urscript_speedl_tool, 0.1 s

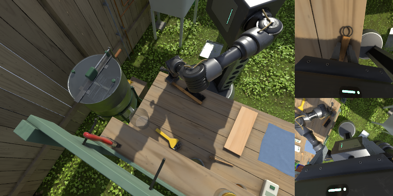R 138 342 734, 0 100 0, -27 0 96, 110. L 15 1069 576, -12 99 11, 68 0 73, 21. Camera 1082, -14 91 39, 99 15 0

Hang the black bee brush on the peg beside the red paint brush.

speedl(in_tool([0.000, 0.000, 0.000, 0.00, 0.00, 0.00]), a=5) # right
rq_move(0) # right
speedl(in_tool([0.028, -0.030, -0.152, 0.08, 0.06, -0.07]), a=5) # left
rq_move(255) # left
